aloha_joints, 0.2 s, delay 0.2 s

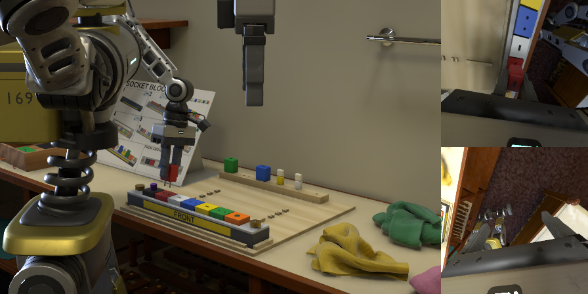R joints -3 115 32 112 -56 104 -145, 313 -345 1229, 0 0 -100, 0 -100 0, 110. L joints 39 116 -87 133 87 -49 -28, 140 403 896, -13 -15 -98, -66 -72 20, 25. Torso joints 471. Base. Camera 273 -1180 1361, 0 97 -24, 100 0 0
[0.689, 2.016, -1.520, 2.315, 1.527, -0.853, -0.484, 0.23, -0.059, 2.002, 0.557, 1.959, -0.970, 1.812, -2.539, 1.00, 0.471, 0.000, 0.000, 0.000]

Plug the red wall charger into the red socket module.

[0.682, 2.008, -1.527, 2.318, 1.525, -0.849, -0.479, 0.00, -0.059, 2.002, 0.557, 1.960, -0.970, 1.812, -2.539, 1.00, 0.471, 0.000, 0.000, 0.000]
